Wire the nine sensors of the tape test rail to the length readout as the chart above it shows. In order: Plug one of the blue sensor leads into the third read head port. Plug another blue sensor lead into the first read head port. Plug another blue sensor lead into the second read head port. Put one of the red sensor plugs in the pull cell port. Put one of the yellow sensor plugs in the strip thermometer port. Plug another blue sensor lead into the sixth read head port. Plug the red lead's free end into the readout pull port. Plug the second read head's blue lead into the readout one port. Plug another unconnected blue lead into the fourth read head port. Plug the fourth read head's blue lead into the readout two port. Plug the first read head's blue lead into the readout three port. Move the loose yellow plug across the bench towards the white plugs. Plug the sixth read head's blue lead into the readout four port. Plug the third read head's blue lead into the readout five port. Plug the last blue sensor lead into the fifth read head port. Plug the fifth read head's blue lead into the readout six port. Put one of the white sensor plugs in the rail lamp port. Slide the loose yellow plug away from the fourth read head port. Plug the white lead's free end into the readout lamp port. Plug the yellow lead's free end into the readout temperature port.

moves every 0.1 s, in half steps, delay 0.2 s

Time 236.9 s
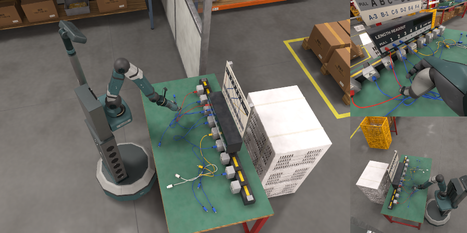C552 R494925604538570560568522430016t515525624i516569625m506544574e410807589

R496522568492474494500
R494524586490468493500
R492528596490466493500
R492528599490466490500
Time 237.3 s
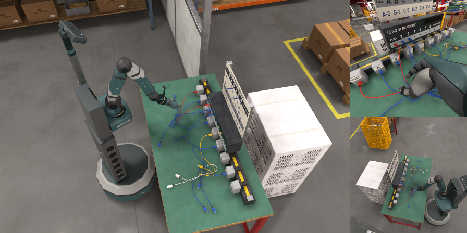C552 R492930619530573562581515443016t515525624i516569625m506544574e415809593

R492528602490466490500
R492530602490466490500
R491538600490466490500
R491546595493468490500
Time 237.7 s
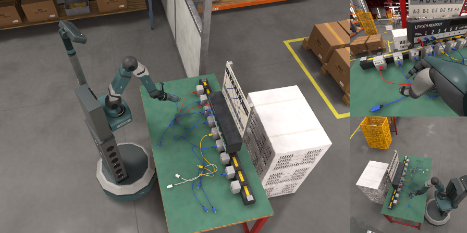C552 R490936639519576562593505464016t515525624i516569625m506544574e422814601

R493556568496478493500
R494560537499490496500
R495550515
R500534506500498500500
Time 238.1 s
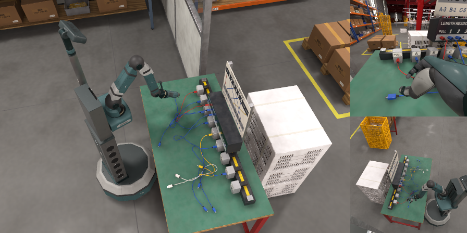C552 R489946650515577562597500476016t515525624i516569625m506544574e432823611

R500520503
R500510500
hold
hold
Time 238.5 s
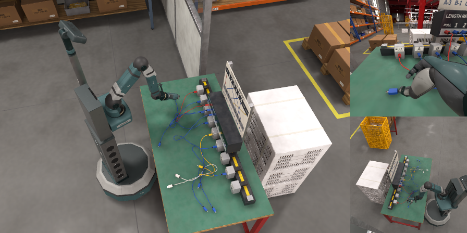C552 R489952651514577562597500477016t515525624i516569625m506544574e436827614

hold
R495508515503498500500
R494514531504494499500
R494522539504494499500
R494526537503494500500
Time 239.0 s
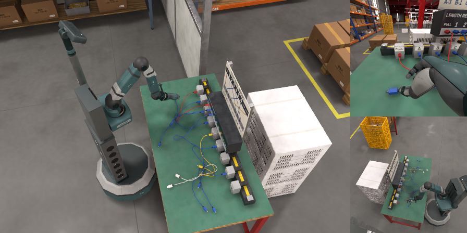C552 R488953654514576563598500479016t515525624i516569625m506544574e437829616

R494530525503496500500
R497528511501498499500
R498524504
R499516501
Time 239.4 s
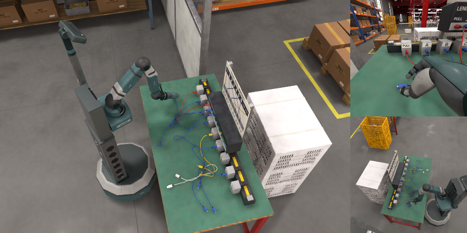C552 R487958659512575565598500482016t515525624i516569625m506544574e440835621

R500510500
R500506500
hold
R500502500
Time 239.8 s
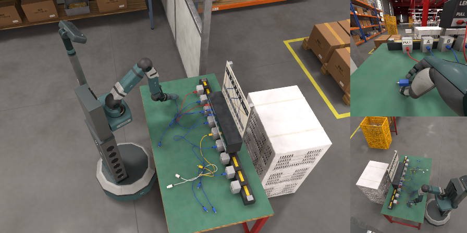C552 R487961660512575565598500482016t515525624i516569625m506544574e441837622

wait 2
Rt499505500i499495500
hold
Ri500495500
Rt500504500i501494500
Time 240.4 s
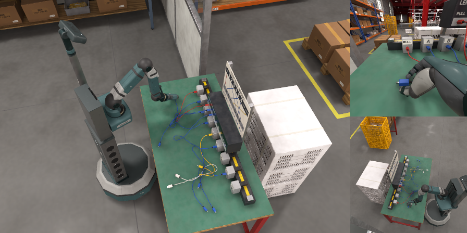C552 R487961660512575565598500482012t516528624i515566626m506544574e441837622

Rt500504500i501494500
Ri500494500
Rt499504500i500494500
Rt500505499i501494498
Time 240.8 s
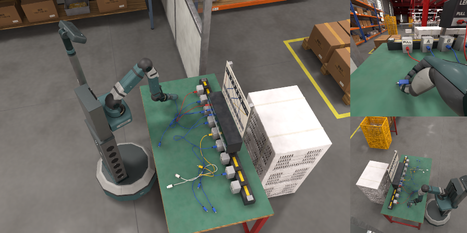C552 R487961660512575565598500482005t516532625i516560626m506544574e441837622

Rt501517494i503482493m500500498
Rt502528488i505473486m500500497
Rt502529487i505473486m500500497
Rt501521492i504480491m500500497
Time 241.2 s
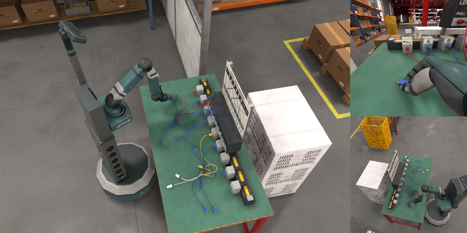C552 R487962660512575565598500482001t517534624i516557625m506544572e441837622

Rt500513495i502488495m500500497
Rm500500497
Rm500500497
Rm500500497
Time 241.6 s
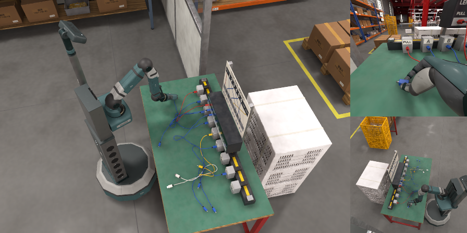C552 R487962660512575565598500482002t517534624i517558625m506544568e441837622

hold
R500482500t500513496m500500497
R500454500
R504422490501504501500
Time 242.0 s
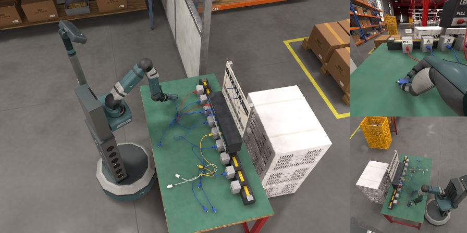C552 R487961660512575565598500482002t516534624i517558625m506544566e441836621

R512398475503510506500m500501498
R524400447505522511500
R538422419510534516500t501515495i502486495
R549448398512542519500t501519493i502483493
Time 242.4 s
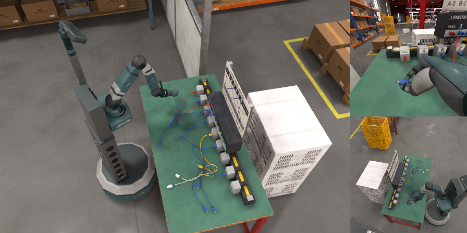C552 R489942654514574566596505474003t516533624i517557625m506545563e429820611

R556464388514546523500t502522492i503480491
R555476384515548522500t502525490i504476489
R556484380515548519500t502527488i505474487
R558486378515548519500t503530486i506471485
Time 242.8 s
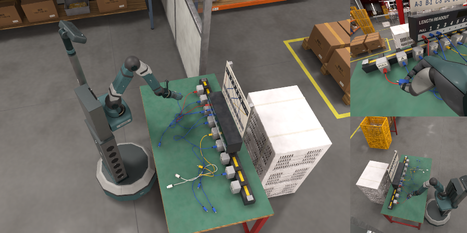C552 R502932630526570567579525444002t517534624i516557625m506545563e423814599

R558486375515550519500
R558486375517550517500
R558488375517550517500
R558488375517548514500
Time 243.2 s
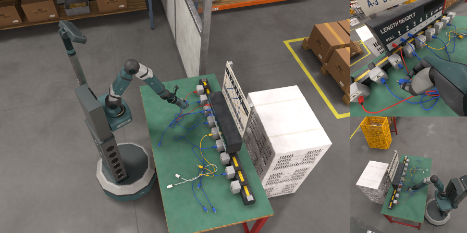C552 R513929609538567564555539426001t517535623i516557625m506545563e424813591

R556486377517548514500
R555484375517546514500
R556482377515546513500
R563488392514540512500
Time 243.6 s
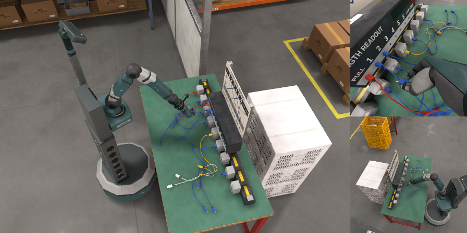C552 R528926582553564556519555419001t517535623i516557625m506545563e428816583

R577496418511530509500
R575506451507518504500
R560512479503506503500
R538510497500500500500
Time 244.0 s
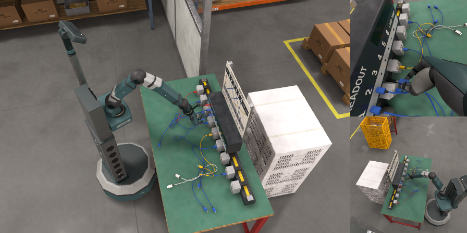C552 R543925568559564550500562421001t517535623i516557625m506545563e437823578

R523506503
R513504502t501526489i505474487
Rt500519493i503481492m500500499
R503500500t499512496i502487495
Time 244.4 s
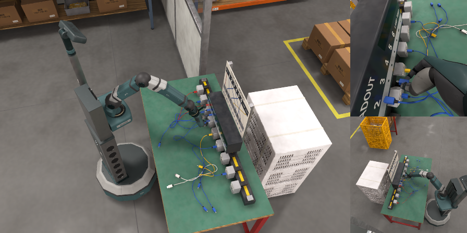C552 R548927569559564550500562421002t517535624i516557625m506545563e442827577

hold
hold
hold
hold
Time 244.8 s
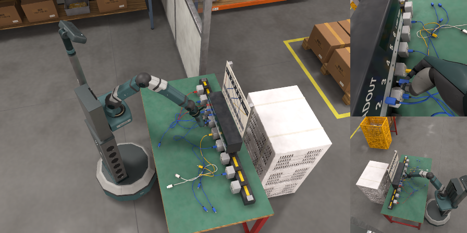C552 R548927569559563550501562421003t516534624i516558625m506545562e442827577

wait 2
R500500500500498500500
R507498502498496504500
R514496500498494510500
R518498502
R520498503500498503500
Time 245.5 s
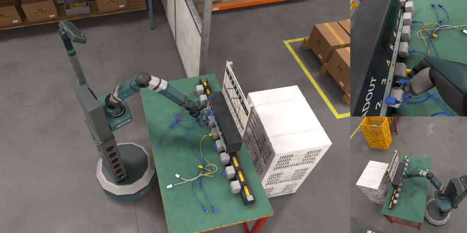C552 R549926569556565551501561421003t516534624i516557625m506545562e443828577

R517500506
R514500503
R513500502
R510498502
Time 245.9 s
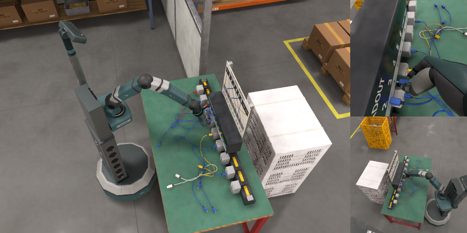C552 R552926570554566552501561421003t516534624i516557625m506545562e445831577

R506498503
Rt502516494i503484494m500500501
Rt502520493i503481492
Rt503523491i504478490
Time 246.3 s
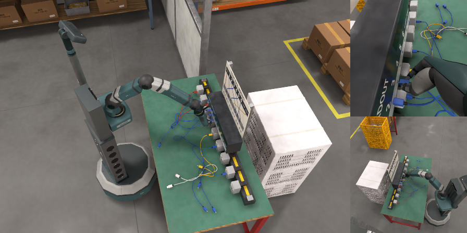C552 R553926570554566552500561421002t515534624i516558625m506545562e446831577

Rt503525489i505475488
Rt504528487i506472486
Rt504529486i506470484
R504498502t504530485i506469483
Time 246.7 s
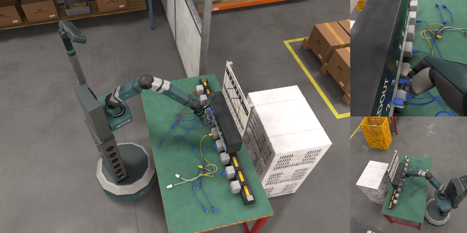C552 R553926570554566552501561421001t515535623i516558625m506545563e446831578

R507498502t504531484i507468482
R510498504500500500500i507467482
R511498506
R514498506
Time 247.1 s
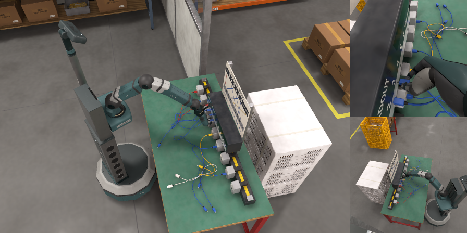C552 R554926570554566552500561421001t515536623i516558625m506545563e446832578

R515498507
R517498509
R518498510499498499500
R515500510t507529486i507466481
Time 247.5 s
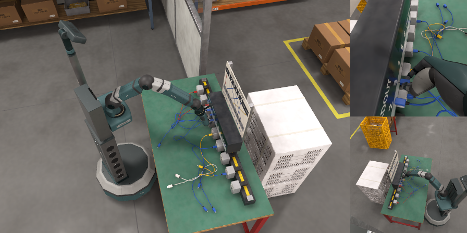C552 R555926570553566552500562421000t514537622i516559625m506545563e447833578

R511498509
hold
hold
hold
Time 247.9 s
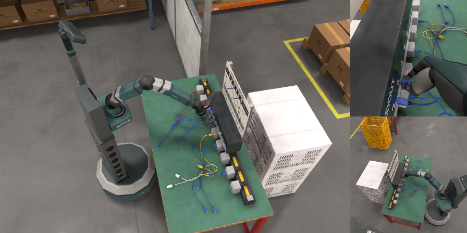C552 R556926571553567552501562421000t513538622i516559625m506545563e448834578

R503498503t504515495i503481493
R499498499t500501500i500499500
Rt500498500i500502500
R500500500500502500500t500497500i500504500
Rt501493500i500506499m500500502
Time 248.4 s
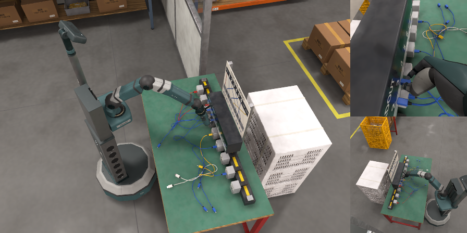C552 R556926571553567552501561421002t513536623i515561626m506545563e447833578

R499498499t502491501i500506499m500498506
R490488493t502494502i500503500m500499504
R479474484500504500500t501497501m500499507
R467458477
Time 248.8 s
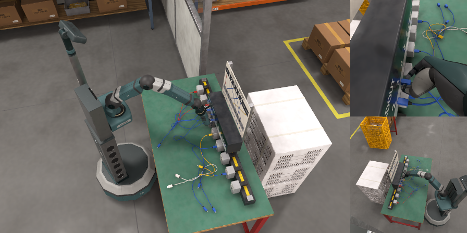C552 R556925571554566552500562421012t514529623i515567625m506544567e447832578

R459446475500506500500m500500505
R461448479
R468456484500504500500m500500502
R478470488
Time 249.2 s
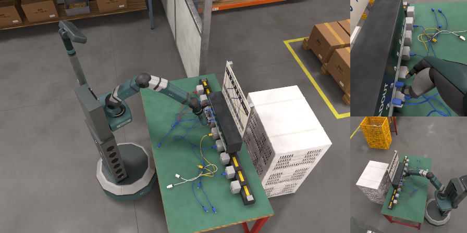C552 R549916566556566550498562421013t515528624i516567626m506543572e439824577

R487480493
R494490497
R496494498
hold
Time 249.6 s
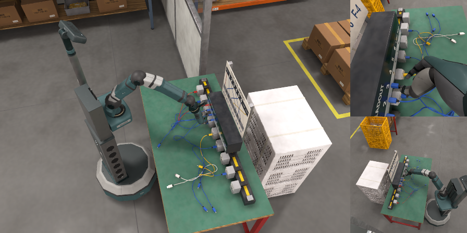C552 R545910563557566549497561421013t515528624i516567626m507543574e435821577

hold
hold
R483504519497490500500t501497501i500502500
R461508543492478500500
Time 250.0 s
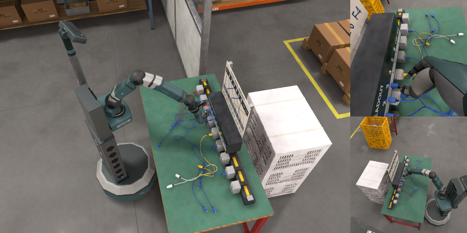C552 R544910563556566549497561421013t515528624i516567626m507543574e434821577

R438510568487466498500
R425512580484456498500t500499500
R419514589482452498500
R419516592482450498500
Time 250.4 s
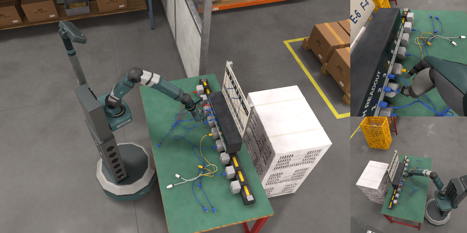C552 R532912575545570555516554417016t515525625i516569626m507543574e426814581

R419516595480448497500
R417516596480446497500
R419514597480446497500
R417514599480444497500
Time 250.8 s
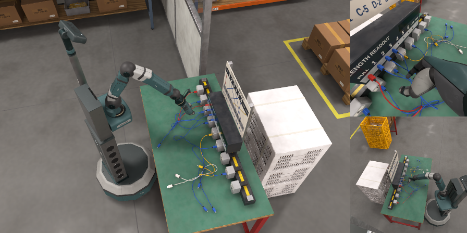C552 R514916594526577558548541422017t515525625i516569626m507543574e415809586

R419514600482444495500
R417516602480442494500
R417516602480440494500
R417516602482438493500
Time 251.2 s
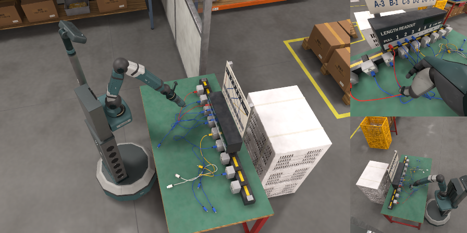C552 R497919610509584554574530440017t515525625i516569626m507543574e405805590

R416514603480436491500
R414514604482434490500
R414514607483434488500
R416514606483434488500
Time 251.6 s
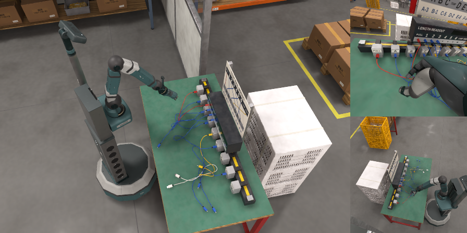C552 R477923631492592539597516481017t515525625i516569626m507543574e398804593

R416514603485432487500
R413516603486432486500
R413514603488434484500
R415514599488436484500
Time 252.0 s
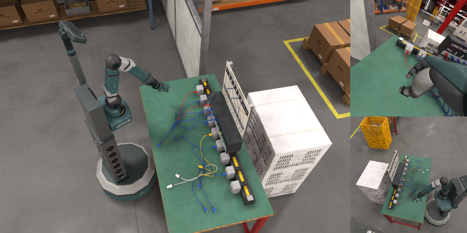C552 R459926649488597521596506528017t515525625i516569626m507543574e396804596

R422512586489442486500
R433510572492452489500
R451508556496466493500
R468504539499478496500
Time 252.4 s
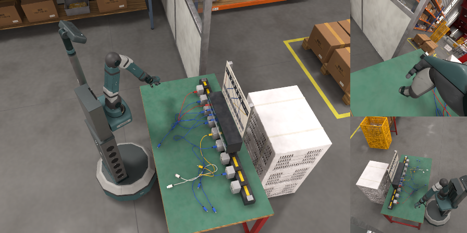C552 R444929664493599509577500564017t515525625i516569626m507543574e395804601

R481502524500488497500
R487502512
R493500507500498500500
hold
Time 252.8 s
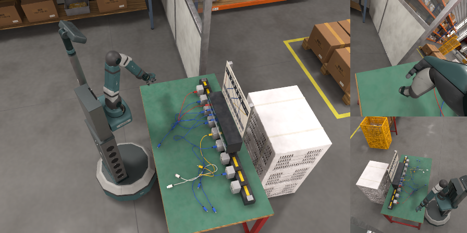C552 R440929669495600507570499572017t515525625i516569626m507543574e395805603

hold
hold
B500500499
B500500495
B500500488
